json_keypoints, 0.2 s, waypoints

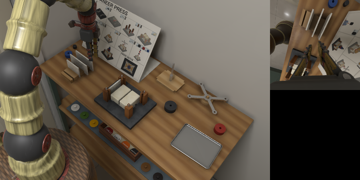R 531 312 144, -1 0 -100, 89 46 -1, 24. Base. Camera -51 -472 1081, 47 41 -78, 68 -73 3
{"arm": {"points": [532.2, 312.4, 263.9, 511.8, 301.7, 144.1, 550.8, 322.0, 143.7]}, "base": [0.0, 0.0, 0.000]}

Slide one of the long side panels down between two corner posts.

{"arm": {"points": [540.0, 387.1, 249.5, 517.7, 385.8, 129.6, 561.7, 387.9, 129.5]}, "base": [0.7, -0.1, 0.000]}
